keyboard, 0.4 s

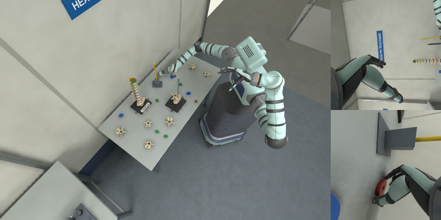R -99 1343 1114, -25 76 59, -92 0 -39, 38, tips 13 5 104, 13 74 105, 5 37 62. L 272 689 517, -81 56 -15, 43 41 -80, 81, tips 13 10 103, 18 -89 104, 3 -90 105. Base. Camera 2056, -3 89 46, 100 4 0

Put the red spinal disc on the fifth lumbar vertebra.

R> a1 f2 w1 x22 thumb -1 6 0 index 0 -8 0
